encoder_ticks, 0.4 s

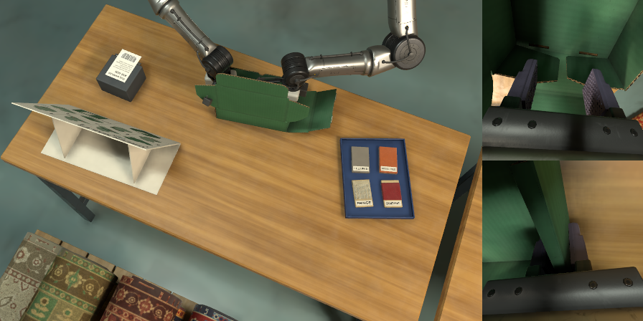R joints 58 24 -103 88 61 -62 60, 440 -79 39, -2 6 -100, 23 -97 -7, 18. L joints 25 31 -57 106 37 -94 -22, 398 143 84, 1 1 -100, -98 -21 -1, 59. Torso joints 499. Base. Camera 1174 362 1449, -35 -18 -92, -44 90 -1
2709,2324,874,3047,2744,1345,2731,18,2338,2398,1399,3250,2473,983,1801,59,499,0,0,2048

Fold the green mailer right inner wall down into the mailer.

2712,2324,870,3051,2732,1332,2742,0,2333,2396,1397,3239,2472,994,1798,60,498,0,0,2048
